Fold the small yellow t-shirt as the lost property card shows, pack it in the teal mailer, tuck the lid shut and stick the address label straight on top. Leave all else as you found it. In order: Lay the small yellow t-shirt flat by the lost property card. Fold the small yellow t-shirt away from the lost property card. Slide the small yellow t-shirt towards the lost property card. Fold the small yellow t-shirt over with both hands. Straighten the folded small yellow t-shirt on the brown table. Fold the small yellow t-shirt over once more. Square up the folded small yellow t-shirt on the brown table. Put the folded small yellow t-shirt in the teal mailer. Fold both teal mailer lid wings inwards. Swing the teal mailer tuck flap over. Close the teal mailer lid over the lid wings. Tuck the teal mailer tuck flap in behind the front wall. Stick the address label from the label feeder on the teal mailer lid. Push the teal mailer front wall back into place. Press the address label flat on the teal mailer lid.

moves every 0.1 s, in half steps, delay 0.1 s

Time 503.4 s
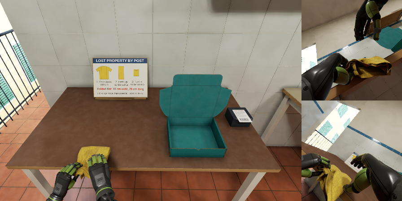C537 R438671352466564569471423558071t515504625i521591626m504590626r487591621l472592608e531674276 L413691364537527589489596475001t517453620i516436625m504438625r487443622l472442610e328689275

R500526466515504508500t500486498i500511499m500515500r500513500l500510495
R498530478517504508500i500508498r500509500l500507496
R496540486521506508500r500507500
R493550491523506509500r500503500
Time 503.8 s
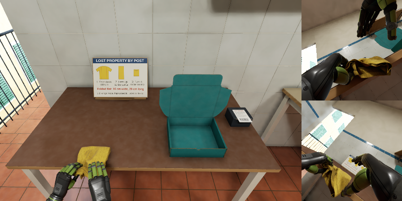C537 R439677344466552578479415548096t515490623i521604625m504605626r487605622l472603603e530683264 L413691364537527589489596475001t517453620i516436625m504438625r487443622l472442610e328689275

R493560491523504509500l500500501e454556433
R495564492523504507500e460542448
R495562494523504507500l500500501e469528471
R496556498521504508500
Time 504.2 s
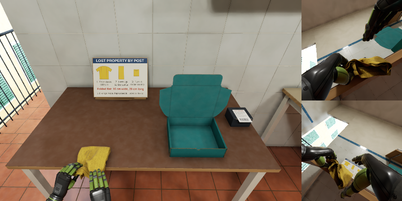C537 R438689343466536587487407533096t515488623i521606624m504607626r487607622l472603603e521695250 L413691363537527589489596475001t517453620i516436625m504438625r487443622l472442610e328689275

R495544507513500505500
R494534515
R496524519
R496518515
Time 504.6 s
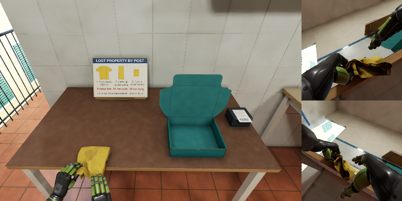C537 R436698345465528589490404526096t515488623i521606624m504607626r487607622l472604602e517697251 L413691364537527589489596475001t517453620i516436625m504438625r487443622l472442610e328689275

R499508508
hold
R500498500
hold
R500498500
R501496506
